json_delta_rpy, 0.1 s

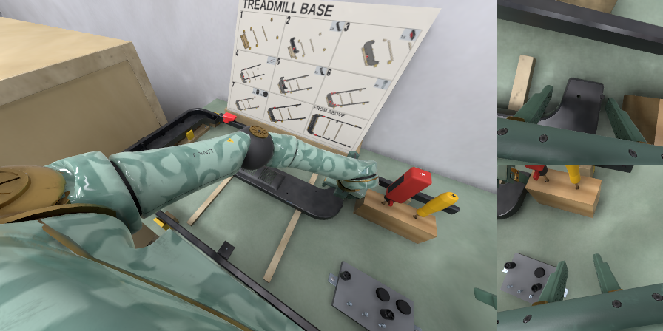R 405 -354 153, 43 25 -87, 51 -86 1, 40. L 596 -64 25, 41 -1 -91, -3 -100 0, 82. Base. Head 32 50. Camera 145 41 553, 54 34 -77, 53 -85 0

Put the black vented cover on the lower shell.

{"left": {"position": {"x": 0.1, "y": 0.7, "z": -0.6}, "grip": 0.38}}
